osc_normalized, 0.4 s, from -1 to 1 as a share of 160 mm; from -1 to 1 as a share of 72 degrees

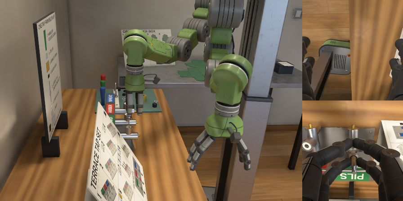R 380 301 184, 0 0 -100, -22 98 0, 0, tips 18 -6 146, 18 7 146, -18 12 147, -18 -9 147. L 115 596 188, 0 0 -100, 99 13 0, 126, tips 18 74 147, 18 -74 147, -18 -74 147, -18 74 147. Base. Camera 278 1280 648, 4 -92 -39, -100 -6 4

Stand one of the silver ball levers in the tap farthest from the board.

[0.002, -0.008, -0.107, 0.005, -0.003, 0.014, 1.00, 0.000, -0.008, 0.000, 0.000, 0.000, 0.000, 0.000, 0.000, 0.000, 0.000, 0.000, 0.000, 0.000, 0.000, 0.000, 0.000, 0.000, 0.000, -1.00, 0.000, 0.000, 0.000, 0.000, 0.000, 0.000, 0.000, 0.000, 0.000, 0.000, 0.000, 0.000, 0.000, 0.000, 0.000]
